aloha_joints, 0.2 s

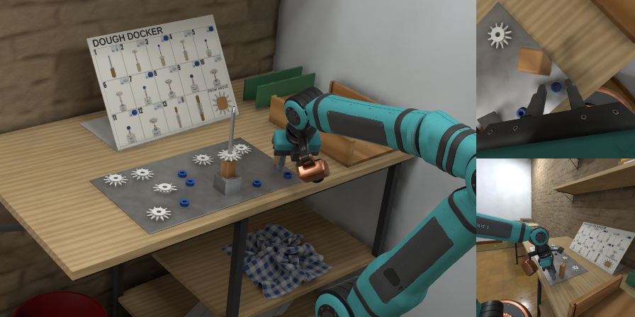R joints 2 -34 139 -14 55 -146, 384 -55 857, 35 -20 -91, -50 -87 0, 38. Camera -871 1191 1820, 67 -57 -48, -61 -79 8
[0.038, -0.597, 2.426, -0.237, 0.951, -2.555, 0.34]

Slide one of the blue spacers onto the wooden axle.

[0.038, -0.590, 2.451, -0.243, 0.920, -2.545, 0.34]
